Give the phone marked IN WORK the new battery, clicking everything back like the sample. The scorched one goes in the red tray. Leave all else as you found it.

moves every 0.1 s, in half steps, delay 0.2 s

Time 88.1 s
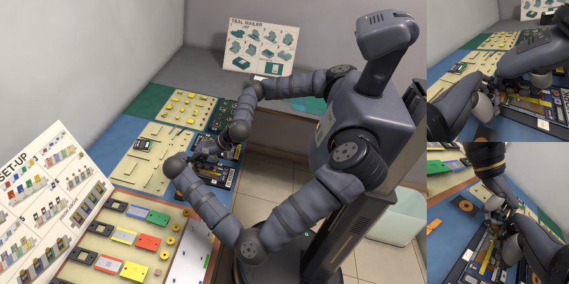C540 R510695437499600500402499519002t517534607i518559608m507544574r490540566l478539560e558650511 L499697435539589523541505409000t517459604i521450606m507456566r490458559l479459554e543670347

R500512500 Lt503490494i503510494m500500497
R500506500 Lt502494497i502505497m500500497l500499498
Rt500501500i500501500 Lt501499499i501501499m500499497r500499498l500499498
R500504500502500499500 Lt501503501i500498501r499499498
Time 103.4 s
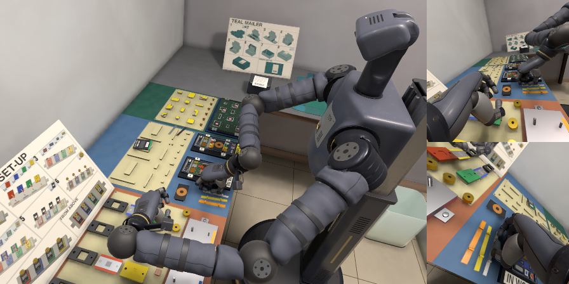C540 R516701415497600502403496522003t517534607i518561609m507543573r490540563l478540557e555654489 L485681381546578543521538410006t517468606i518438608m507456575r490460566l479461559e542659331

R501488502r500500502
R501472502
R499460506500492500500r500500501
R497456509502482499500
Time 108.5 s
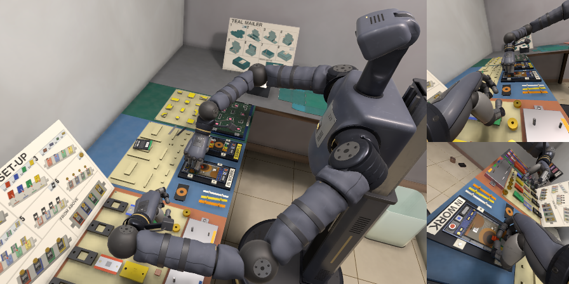C540 R506698441500600502469502405000t517534606i519555607m507543570r490540562l479540556e560638524 L485681381546578543521538410006t517468606i518438608m507456575r490460566l479461559e542659331

Rm500500497r500501498l500501498
Rm500501499r500501499l500500499
R499510503499500498500m500500501r500501501l500500501
R499510503494500502500m500500502r500500502
R501508502488500503500m500500502l500500502
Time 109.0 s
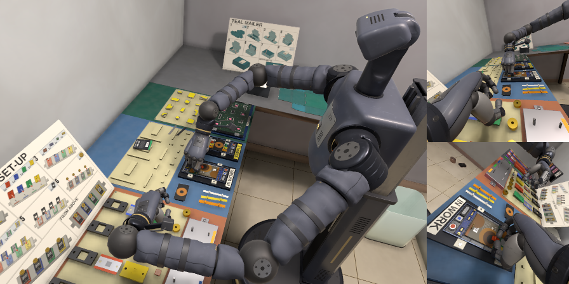C540 R506698441500600502469502405000t517534606i519555607m507544567r490541560l479540554e560638524 L485680381546578543521538410006t517468606i518438608m507456575r490460566l479461559e542659331

R501506502484500506500
R501506502484500506500
R501508502486500504500t500503499i501495498
R501508502489502502500
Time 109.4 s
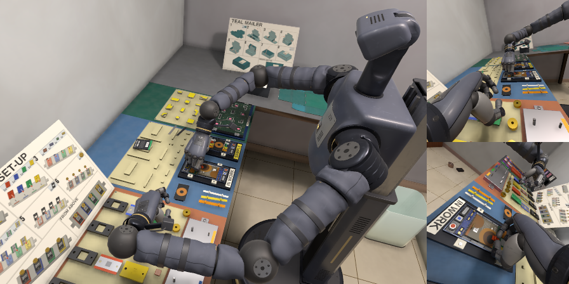C540 R506697441497600492469492405000t518535606i519555608m507544569r490541562l478540556e564642528 L485681381546578543521538410006t517468606i518438608m507456575r490460566l479461559e542659331

R501510502493502500500t500505499i501493497
hold
Rt501506498i502492495m500500499r500501499l501500499
hold
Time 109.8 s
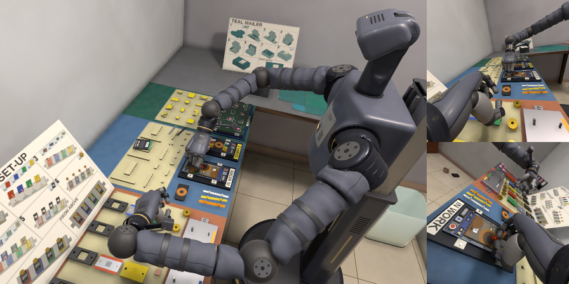C540 R506697440496599486469486406000t517535606i519555608m507544569r490541562l478540556e566643529 L485680381546578543521538410006t517468606i518438608m507456575r490460566l479461559e542659331

R498510501t501507497i502491494m500500498r500501498l500500498
R499506503m500500498
R499504503t501508497m500500497r500501497l500501498
R499502503t501507497m500500497l500501498
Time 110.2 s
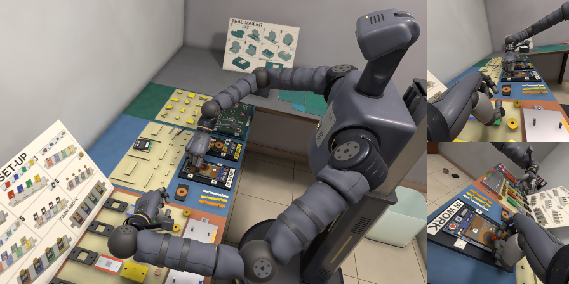C540 R506697441496599486469486406000t518535606i520555608m507544568r490542560l478540554e566643529 L485681381546578543521538410006t517468606i518438608m507456575r490460566l479461559e542659331

R501498502500500500500t500506498i500492495r499501497
R501496502504500499500t500505498m500501498l500501498
R498494501508500497500t500503499i501494496
R500490500512500497500
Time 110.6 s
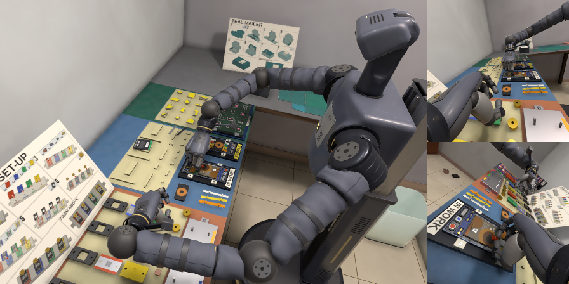C540 R506696441496599487469486406000t518535606i519555608m507544564r490543557l478541552e565643529 L485681381546578543521538410006t517468606i518438608m507456575r490460566l479461559e542659331

R500490500512500497500t500502499i501496497
R500496500i501497498m500500501r500499501l501499501
Rm500499503r500499502l501499502
Rr500499503
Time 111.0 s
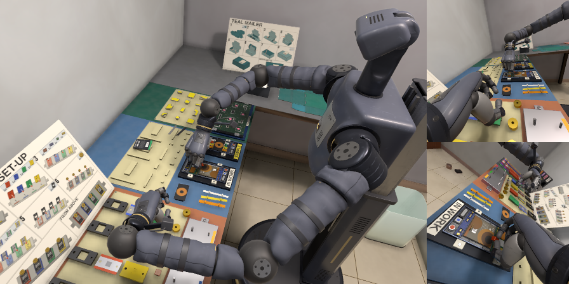C540 R506695441498600495468495405000t518534607i519553607m507545563r489543556l478542551e563639527 L485681381546578543521538410006t517468606i518438608m507456575r490460566l479461559e542659331

Ri500498499m500500503l501499502
R501496497e494490499
R500486493500498500500
R497480481
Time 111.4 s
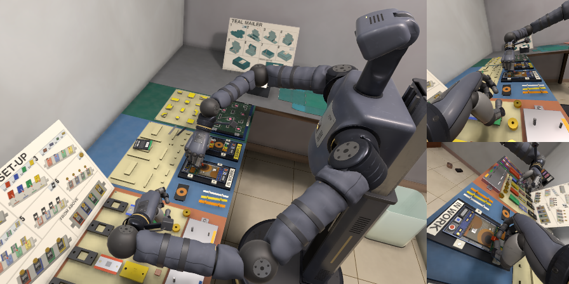C540 R506695441498600495468495405000t518534607i519553607m507544567r490542559l479541554e562638527 L485681381546578543521538410006t517468606i518438608m507456575r490460566l479461559e542659331

R492486452500496500500
R490496427500494500500
R489500411500494500500
R487502408500494500500
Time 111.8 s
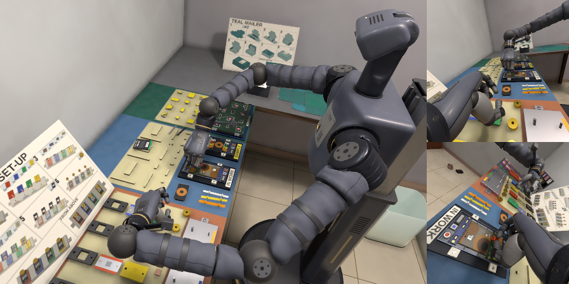C540 R505692433499600495471495404000t518534607i519554607m507544567r490542559l479540554e557638520 L485680381546578543521538410006t517468606i518438608m507456575r490460566l479461559e542659331

R488506410500492500500e470504419
R492518426500494500500t500504498i501497498e479508430
R495536460m500500499e494516458
R498544489m500500498r500501499l500501499e503522483
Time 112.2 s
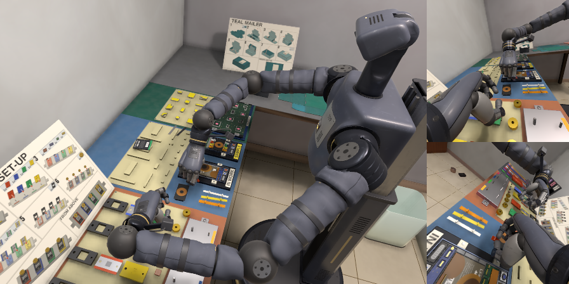C540 R502693414500600495476495403000t518534607i519554607m507544567r490542559l479540554e551639503 L485681381546578543521538410006t517468606i518438608m507456575r490460566l479461559e542659331

R500534500498500501500t500503498i500498499e504516495
R501520502m499500500e503512498
R500508500r500499501l501499501
Rm500499502
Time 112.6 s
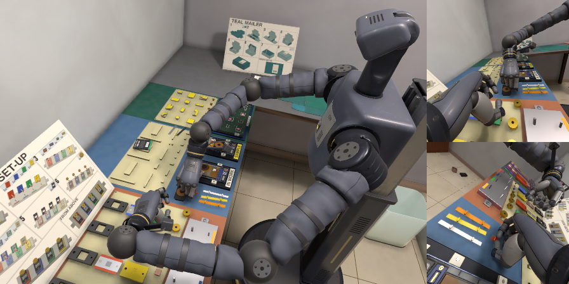C540 R502701410500600495476495403000t518534607i519554607m507544566r490542559l478541553e552643500 L485681381546578543521537410006t517468606i518438608m507456575r490460566l479461559e542659331

Ri500497499
Rt500504498i501496498m501500500r500500499l500500499
Rt500502499i501498499m500500499r500500499l500500499
Rt500501500i500499499r500501500l500501500
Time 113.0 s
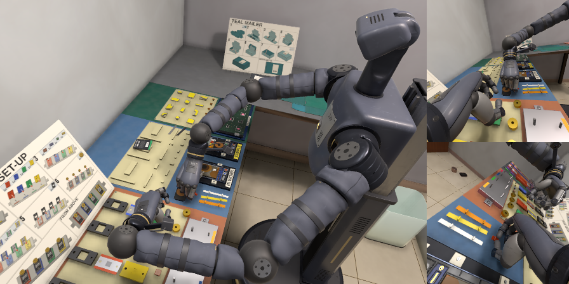C540 R502701410499600495476495403000t518534606i519554608m507544567r490541560l479540554e552643500 L485681381546578543521538410006t517468606i518438608m507456575r490460566l479461559e542659331

Rt500498500i500501499m499500500r500500501l500500501
Rt500497501i499503500
Rt500495501i499504500
Rt500494500i499509500m500500501r500500501l501500501
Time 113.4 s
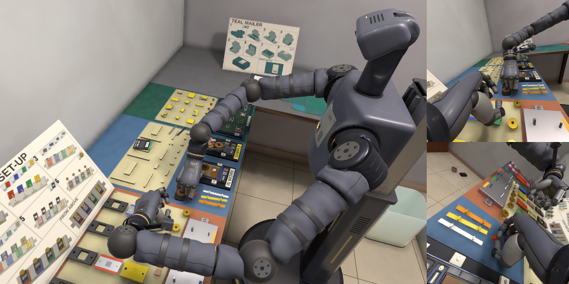C540 R502702410499600495476495403002t518533606i519555607m506544567r490541560l478540554e552643500 L485681381546578543521538410006t517468606i518438608m507456575r490460566l479461559e542659331

Rm500499503r500499503l500500502
Rm500500505r500498503
Rt500501500i499502501m500500506r500499503l500500502
Rt500502500r500500502
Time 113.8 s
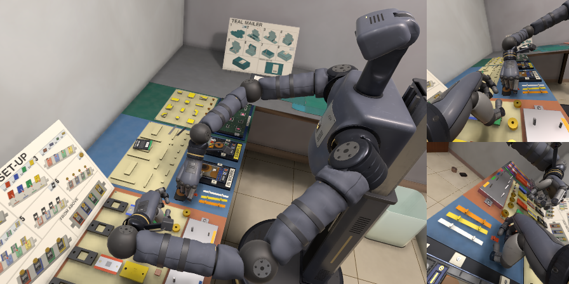C540 R502702410499600495476495403011t518527606i518563607m506543569r490541562l478540556e552643500 L485681381546578543521538410006t517468606i518438608m507456575r490460566l479461559e542659331

Rr500500502l500500502
Rr500500502
Rm500500501
R500494500t500502500i500499500l501499501 L501500502498498501500
R500480500t500503499i500497499m500500499 L504500507497496502500
